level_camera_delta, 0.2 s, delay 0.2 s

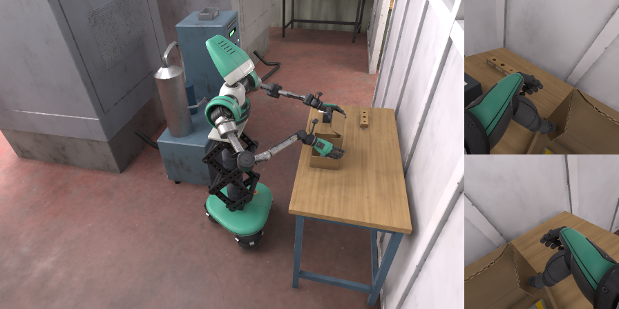R 475 1116 1370, 72 57 39, 48 -1 -87, 79, tips 14 -1 124, 21 93 126, 4 93 126, -12 94 122, -27 92 108. L 562 1120 1658, 38 57 -73, -89 1 -46, 79, tips 15 1 124, 21 -93 126, 4 -93 125, -12 -94 122, -27 -92 108. Base. Camera 1302, -6 63 78, 100 9 0

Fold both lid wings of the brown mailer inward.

R511496507500464501502t502499500i500499500m500500500r500500500l500502499 L504496488501536501501t502500500i500500500r500499500l499497499 B500500500
